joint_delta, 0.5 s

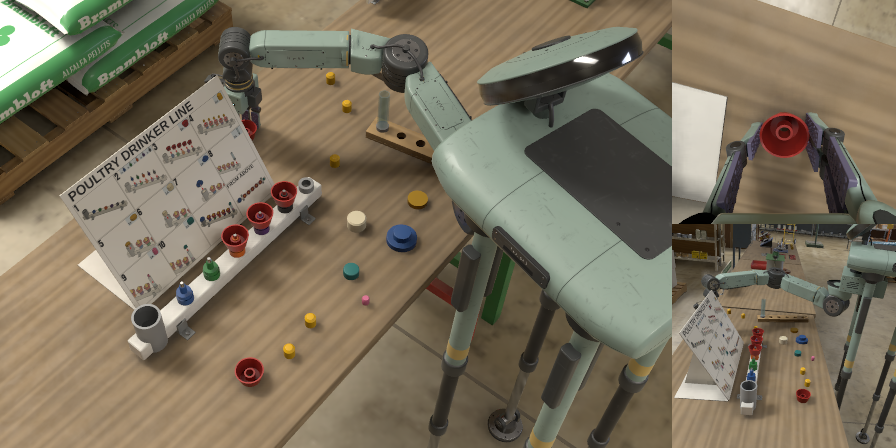R joints 17 100 -94 71 -79 90 23, 819 200 26, 0 0 -100, 51 -86 0, 53. Torso joints 590. Base. Camera -473 857 1528, 50 -35 -79, -58 -81 0

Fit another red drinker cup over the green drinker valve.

R500500500500500500500490
